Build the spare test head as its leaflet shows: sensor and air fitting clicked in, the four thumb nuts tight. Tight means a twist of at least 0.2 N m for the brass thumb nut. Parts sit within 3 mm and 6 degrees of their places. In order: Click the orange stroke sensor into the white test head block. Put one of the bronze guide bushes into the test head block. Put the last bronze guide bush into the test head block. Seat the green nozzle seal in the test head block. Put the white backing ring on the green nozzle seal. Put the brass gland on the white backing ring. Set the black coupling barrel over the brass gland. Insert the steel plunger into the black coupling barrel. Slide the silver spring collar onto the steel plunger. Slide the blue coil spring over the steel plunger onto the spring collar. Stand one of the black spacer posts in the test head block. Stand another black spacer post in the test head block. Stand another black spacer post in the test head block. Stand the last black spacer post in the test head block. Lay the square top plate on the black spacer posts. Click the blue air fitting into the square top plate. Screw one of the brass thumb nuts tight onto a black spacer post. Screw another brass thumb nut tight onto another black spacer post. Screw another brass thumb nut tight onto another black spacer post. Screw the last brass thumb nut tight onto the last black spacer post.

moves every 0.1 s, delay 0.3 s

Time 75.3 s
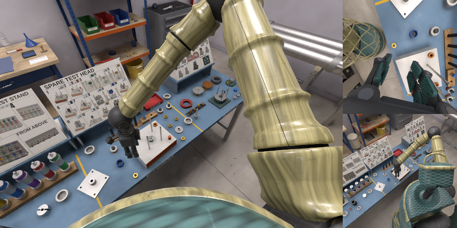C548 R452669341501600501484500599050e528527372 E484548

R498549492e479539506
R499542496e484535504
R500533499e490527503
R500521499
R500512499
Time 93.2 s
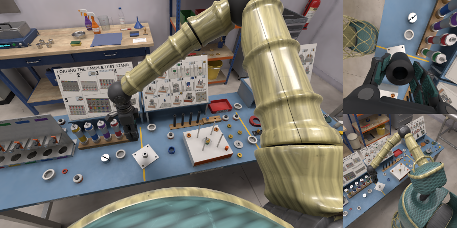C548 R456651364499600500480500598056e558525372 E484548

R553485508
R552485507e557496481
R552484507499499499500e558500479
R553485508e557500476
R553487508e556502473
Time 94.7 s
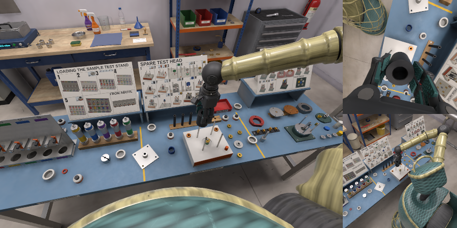C548 R540644378499600500476500597056e642536335 E484548

R510546500e495517511
R504537499500499500500e493512512
R501526499e493509510
R499516499
R499510499
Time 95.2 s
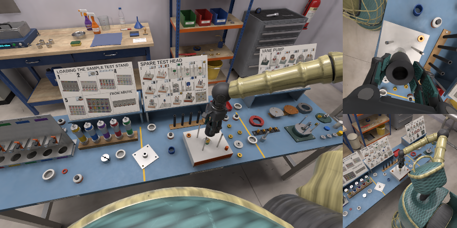C548 R551669379500600500475500597056e642546339 E484548

R500506500
R500504500
R499502499
R499501499
hold
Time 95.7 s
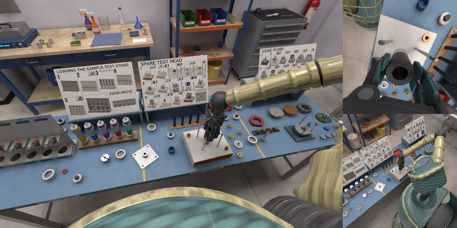C548 R551677379500600500474500597056e640548342 E484548

hold
hold
R498504499
R497510498501500500500
R497511498
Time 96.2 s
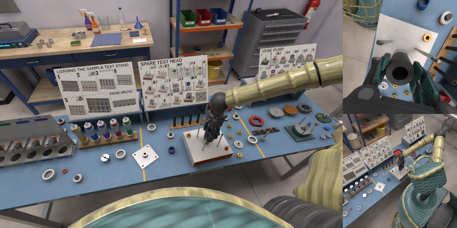C548 R551678379500600500474500597056e640548342 E484548

R499510499
R500512500e498507504
R500515499e496508506
R499514499e495508506
R499511500
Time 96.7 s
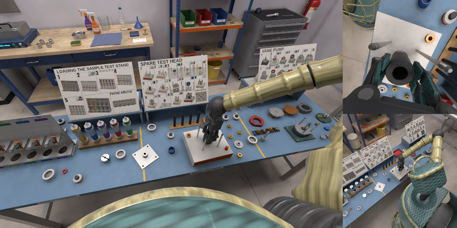C548 R550685379500600501474499597056e637550346 E484548

R499505500
R500500499
hold
hold
R500501499500500500515
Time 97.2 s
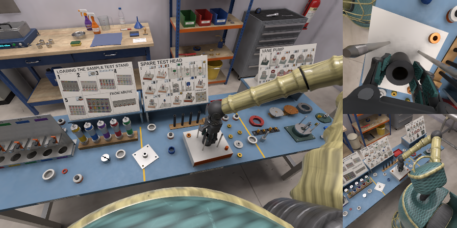C548 R550690379500600501475499597056e635553348 E484548

R500501499500500500509
hold
R499500500
hold
hold
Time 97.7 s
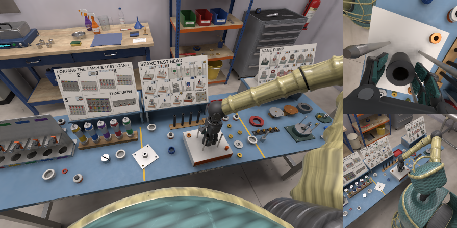C548 R550690379500600501475499597065e635553348 E484548

hold
R500488500
R500476500
R499467499e510488487
R499462499e513488484
R499456500e515486481
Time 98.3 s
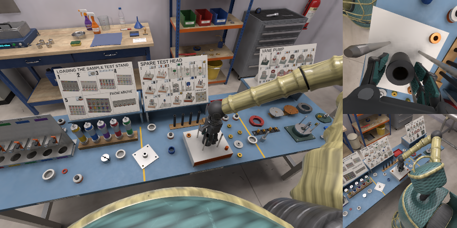C548 R550687379500600501475499597065e637550345 E484548

R499453500e513485481
R499452500e511486482
R499455500499500499500e510488484
R499465500
R499476500
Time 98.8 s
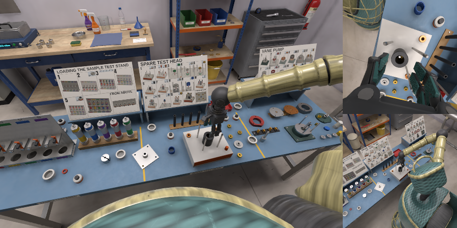C548 R550664379499600501474499597065e645543335 E484548

R500488500
hold
hold
hold
hold
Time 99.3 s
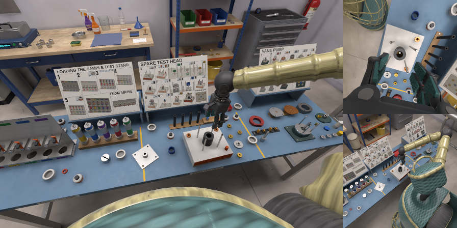C548 R550650379500600500474500597065e648540331 E484548

B500500491
B500500475
R502499499 B500500459
R503499498 B500500446
B500500438
R500499499500501500500 B500500436
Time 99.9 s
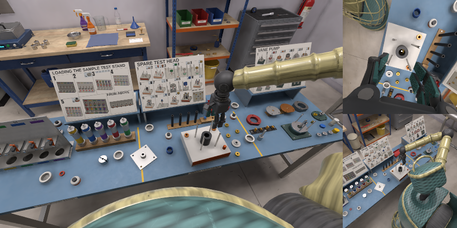C548 R551651379501600500474500597065e650540328 E484548

B500500439
R499500500500500500500 B500500448
R499500500 B500500461
R498500500 B500500478
hold
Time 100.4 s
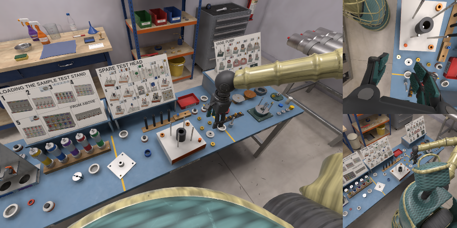C548 R551650379500600500475500597065e650541328 E484548

R496500501
hold
hold
hold
hold
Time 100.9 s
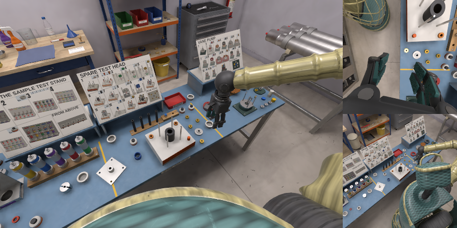C548 R551651379500600500475500597065e648540331 E484548

hold
R504504509500500500481
R511509520
R517513530
R521516537
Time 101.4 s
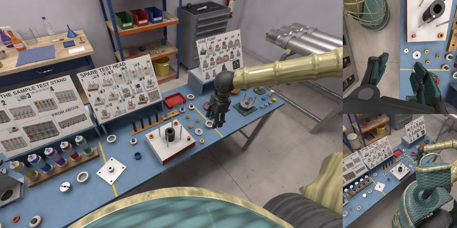C548 R551651379500600500475500597065e647540331 E484548

R522518540e495508509
R522518540e494509510
R522517540e493509511
R523517541
R523518540
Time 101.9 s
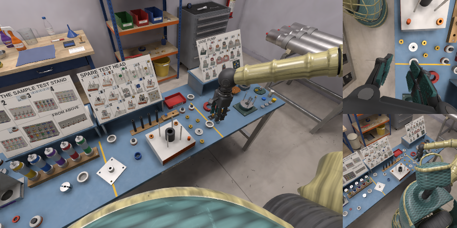C548 R561659398500600499475501597046e645544336 E484548

R522519540501501499500
R521521538
R519524534e487516517
R513526524
R507525512
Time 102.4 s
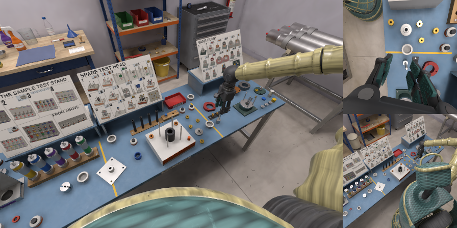C548 R573670421500600499476501597046e637548344 E484548

R501517504
R499510500
R499504499
R499503499
hold
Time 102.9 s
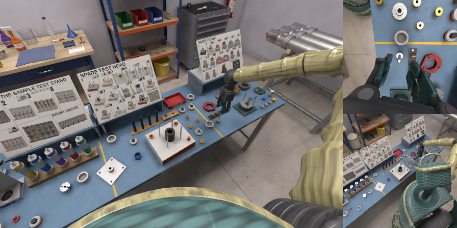C548 R578682430500600500476500597046e633554350 E484548

hold
hold
hold
hold
R500511498500500500484
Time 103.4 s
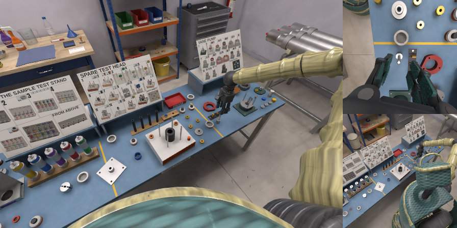C548 R578683430500600500476500597046e633554350 E484548

R501522498
R501527499e494513507
R500525499e495513506
R500518499e497511504
R499510500e498505502
R499505499
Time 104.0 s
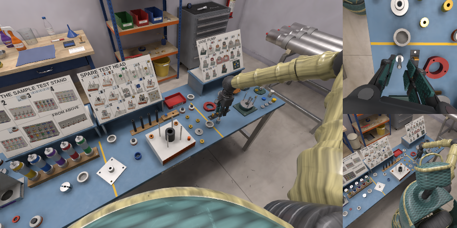C548 R579694429500600500476500597030e630559353 E484548

R499503499
hold
hold
R500499499500500500470
hold
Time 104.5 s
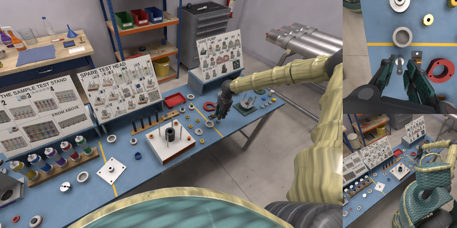C548 R579698429500600500476500597030e629561354 E484548

hold
hold
hold
hold
R498487500
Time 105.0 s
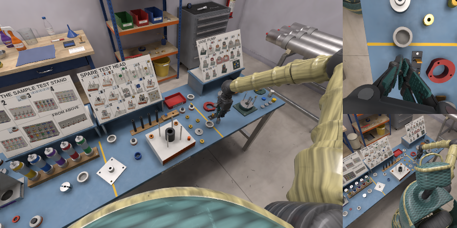C548 R579698429500600500476500597005e629561354 E484548

R497473499
R491461495
R484455491e510480488
R475456488e506481491
R468462485
R462468482
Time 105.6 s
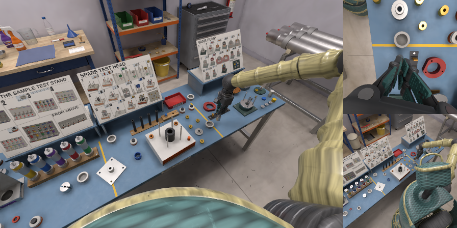C548 R575683427500600501476500597005e633553350 E484548

R459473480e492483502
R457477479e490486504
R457479478
R455481478
R455482477500500501500e481485509
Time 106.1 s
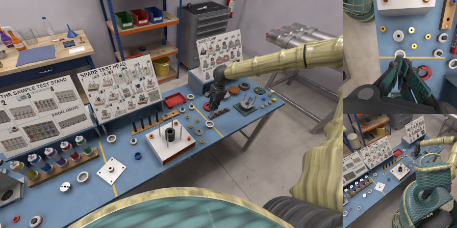C548 R556666417501600500476500597005e630543350 E484548

R455482477e481487509
R456483477e479487510
R456483478e475486511
R455482478e475486510
R455482478e473486510
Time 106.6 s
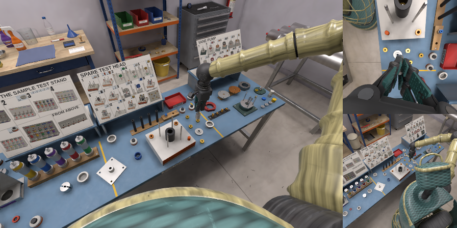C548 R532657405500600501476500597005e619534355 E484548

R456482478e471485510
R456486477e469487511
R456492477e467490512
R462506481e467498514
R471518486
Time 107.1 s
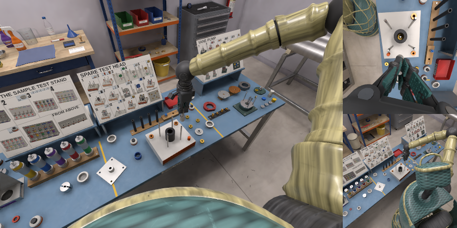C548 R508648393500600501476500597005e603526361 E484548

R485522492
R495520497
R500514499
R501509499
R500505500
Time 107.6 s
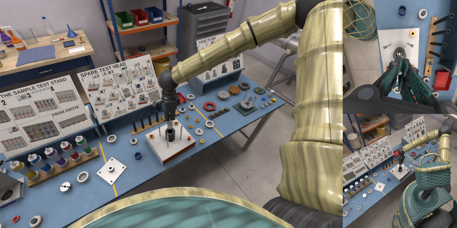C548 R495656386500600500476500597005e590527367 E484548

R499503500
R500502500
R500502500
Re502504501
hold
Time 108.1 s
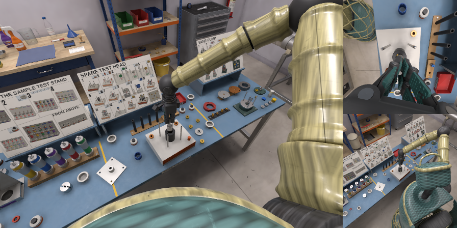C548 R495660386500600500476500597005e588529368 E484548

hold
hold
R501503499
R502508499
R502508499
R501506500
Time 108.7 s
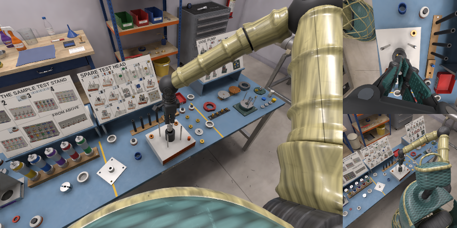C548 R495661386500600500476500597005e589531368 E484548

R500505500
R499505499
hold
hold
hold
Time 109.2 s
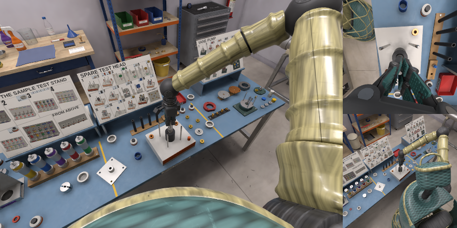C548 R496665386500600500476500597005e588532369 E484548

hold
hold
R500508500
R500516500e498510504
R500518499e497513505
R500515500
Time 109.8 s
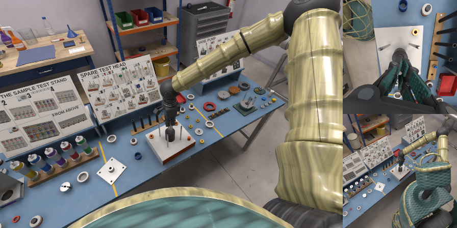C548 R496666386500600500476500597005e587533370 E484548

R500511500
R499508499
R499504499
hold
hold
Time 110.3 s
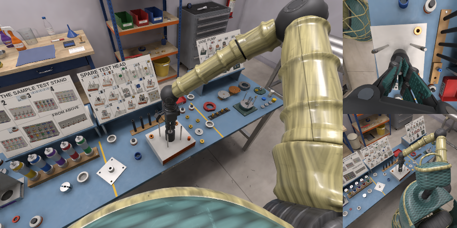C548 R496675386500600500476500597005e585538372 E484548

R500502500500500501514
R500502500500500500509
R500502499500500500500
hold
hold
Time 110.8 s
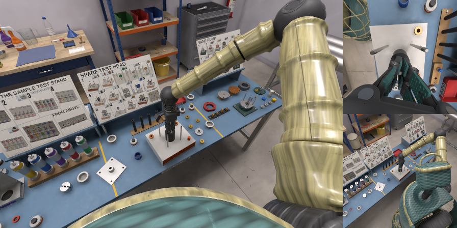C548 R496675386500600500476500597016e585538372 E484548

R500499500
hold
hold
hold
R500488500
